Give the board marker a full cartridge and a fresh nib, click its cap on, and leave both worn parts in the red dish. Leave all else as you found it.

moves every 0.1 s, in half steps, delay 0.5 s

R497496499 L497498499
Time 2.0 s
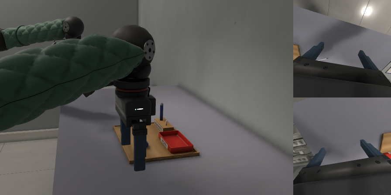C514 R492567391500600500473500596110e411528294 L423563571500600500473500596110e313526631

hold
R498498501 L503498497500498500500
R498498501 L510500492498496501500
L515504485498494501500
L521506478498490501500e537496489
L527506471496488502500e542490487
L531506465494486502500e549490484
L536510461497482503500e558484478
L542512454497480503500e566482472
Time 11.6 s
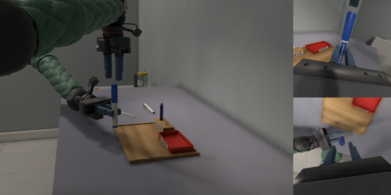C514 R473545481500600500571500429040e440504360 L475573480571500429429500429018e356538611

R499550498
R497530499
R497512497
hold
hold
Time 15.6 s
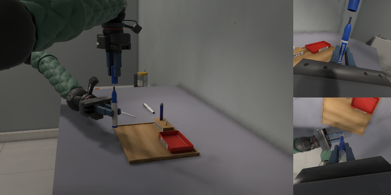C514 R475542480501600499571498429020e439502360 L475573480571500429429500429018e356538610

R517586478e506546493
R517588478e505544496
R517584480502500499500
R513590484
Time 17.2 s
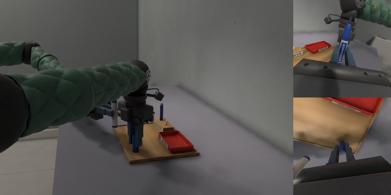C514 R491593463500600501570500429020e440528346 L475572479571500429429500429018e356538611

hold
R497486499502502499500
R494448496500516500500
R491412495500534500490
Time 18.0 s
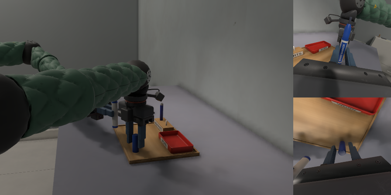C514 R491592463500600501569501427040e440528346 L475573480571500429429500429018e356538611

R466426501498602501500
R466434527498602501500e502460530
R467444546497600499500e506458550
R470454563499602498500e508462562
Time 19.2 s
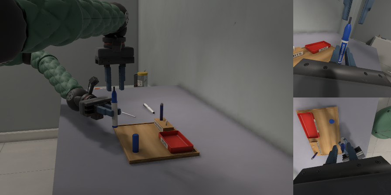C514 R474554478500600499406500465030e438500356 L475573480571500429429500429018e356538611

hold
hold
hold
R499498498500500500470
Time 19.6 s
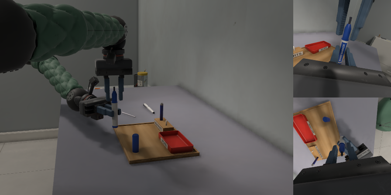C514 R473563481500600498403500476030e440503360 L475573480571500429429500429018e356538610

hold
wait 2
R497496499500484500500
R497496499500442500500
R497496499501406502500
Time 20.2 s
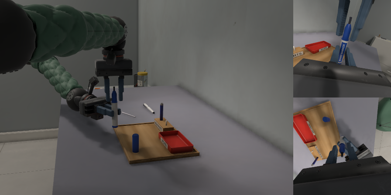C514 R473563481500600498403500475026e440503360 L475573480571500429429500429018e356538611

R499498498499390503500
R499498498499392503500
R497498499501388502500e506520510
R497496497501388502500
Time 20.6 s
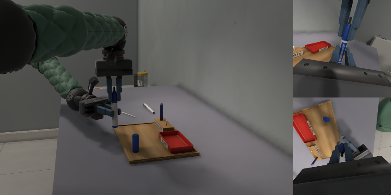C514 R473563481500600498404500471016e440504360 L475573480571500429429500429018e356538611

R497496497499390503500
R499498498499392503500
R499498498499388503500
R498498496499392503500
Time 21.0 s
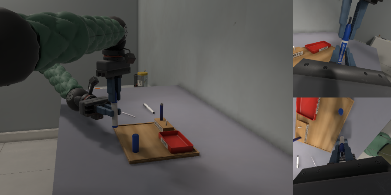C514 R473563481500600498450498413016e441508360 L475573480571500429429499429018e356538611

R497496497499390503500e505516511
R497498497499392503500
R497496499499388503500
R499498498499390503500
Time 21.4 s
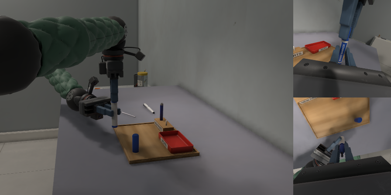C514 R473563481500600498540498408016e442512360 L475573480571500429429499429018e356538611

R499498498499390503500
R498498496499390503500e504516509
R498498496499390503500
R498496496498390501500
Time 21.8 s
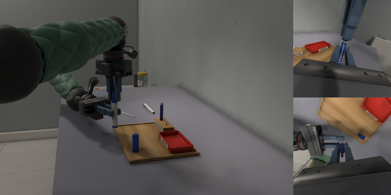C514 R473563481500600498591499458016e442514360 L475573479571500429429500429018e356538611

R499498498498390501500
R499498498499390503500
R499498498499390503500e503514507
R498498496500392500500
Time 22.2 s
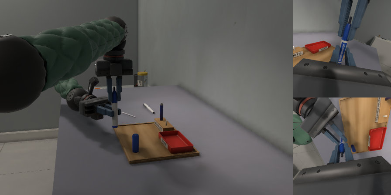C514 R473563481500600498593501538016e443517360 L475573480571500429429500429018e356538611

R498498496500390500500
R499498498499388503500
R499498498498392501500
R497498499498392501500e503510512
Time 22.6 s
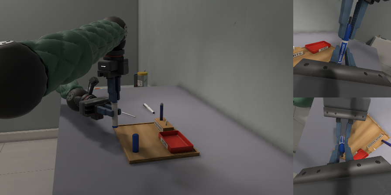C514 R473563481500600498534502594016e443520360 L475573480571500429429500429018e356538610

R497498499499396503510
R499496498500434500509
R499498498500476500500
hold
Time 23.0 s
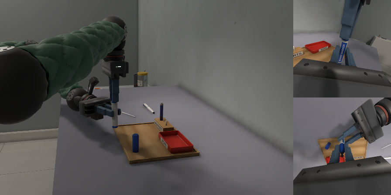C514 R473563481500600499454501589016e443522360 L475573480571500429429500429018e357538610

R497498499500508500500
R497496499499546498500
R499496498499586498500
R499496498501604497500e500496506
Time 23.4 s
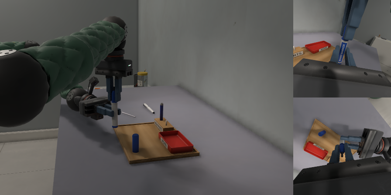C514 R473563481501600499408501539025e443523360 L475572480571500429429500429018e356538611

R498498496501610497500
R497496497501608497500
R497496499501608497500
R499496498501610497500e500496506
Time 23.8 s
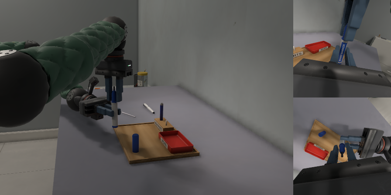C514 R473563481500600498414501552025e443523360 L475573480571500429429500429018e356538611

R499496498502608499500
R497496499502608499500
R497498499499608498500
R499496498499608498500e501492513
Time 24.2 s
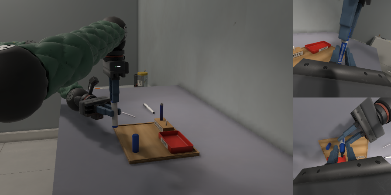C514 R473563481501600498477502597025e443521360 L475573480571500429429500429018e356538611

R499496498501610497500
R497496499501606497500
R497498497501608497500
R499496498501608497500
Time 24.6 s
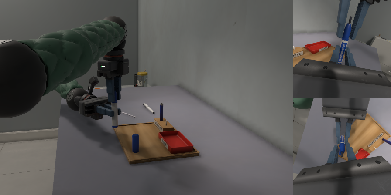C514 R473563481500600498556501583025e443519360 L475573480571500429429500429018e356538611

R499496498499608498500e500490511
R497496499499608498500
R497496499501606497500
R499498498501608497500
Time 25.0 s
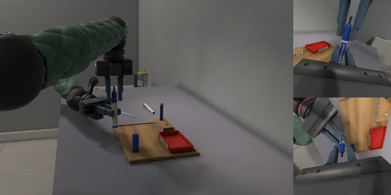C514 R473563481500600498599500516025e442516360 L475573480571500429429500429018e356538611

R498498496501610497500
R499496498501608497500e500488511
R499496498501608497500
R497496499499608498500
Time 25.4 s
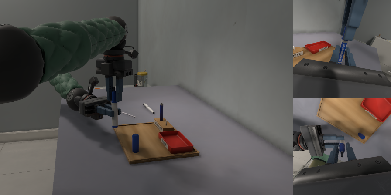C514 R473562481500600498580499439025e442513360 L475573480571500429429500429018e356538611

R497498497500608500500
R499496498501610497500
R499496498501610497500e499490509
R497496499501610497500
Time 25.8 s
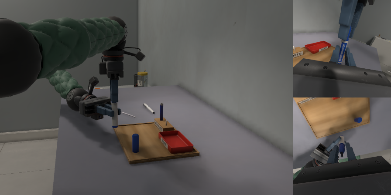C514 R473563481500600498511498401025e441510359 L475573480571500429429500429018e356538611

R497496499499610498500
R499498498500586500500
R499496498502546499500
hold
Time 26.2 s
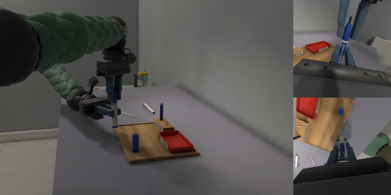C514 R473563481500600498435499424025e441507359 L475573480571500429429500429018e356538611

hold
hold
R497498499500500500475
hold
